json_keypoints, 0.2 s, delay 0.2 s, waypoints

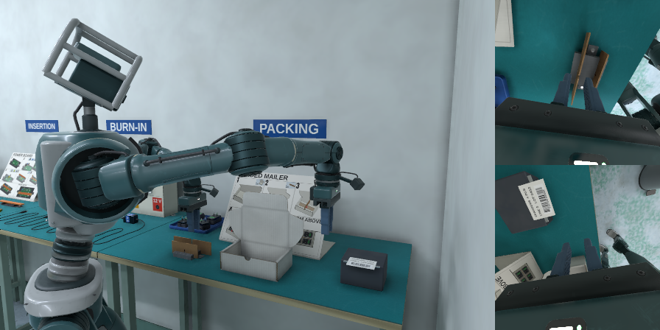R 612 -230 190, 0 -1 -100, -75 -66 0, 24. L 344 212 95, 1 -2 -100, -76 -65 0, 24. Base. Camera 67 -1016 493, 37 92 -14, 93 -37 -1
{"right": {"points": [611.7, -229.0, 309.8, 628.8, -215.3, 189.7, 595.4, -244.7, 189.8]}, "left": {"points": [343.0, 214.0, 215.1, 327.7, 197.6, 95.3, 360.8, 226.2, 95.1]}, "base": [0.0, 0.0, 0.000]}

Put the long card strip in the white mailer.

{"right": {"points": [610.8, -228.1, 310.9, 628.1, -214.4, 190.9, 594.8, -243.8, 191.0]}, "left": {"points": [338.7, 215.7, 203.0, 323.7, 198.9, 83.1, 356.4, 228.0, 82.9]}, "base": [0.4, 0.0, -0.001]}
